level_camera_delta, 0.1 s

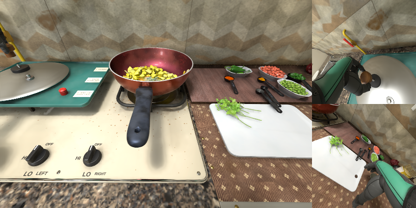R 451 200 173, 0 100 0, 0 0 100, 96, tips 15 -12 123, 21 106 124, 4 106 125, -13 107 122, -28 104 102. L -489 132 441, -1 100 0, 64 0 -77, 22, tips 15 -20 124, 16 -70 125, 6 -45 62, -10 -43 56, -22 -42 51. Base. Head 0 24. Camera 305, 0 65 76, 100 0 0

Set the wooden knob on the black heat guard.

R500500500 L499517500500500500485t501487498i501512497m500501501r500500500l500500500 B500500500
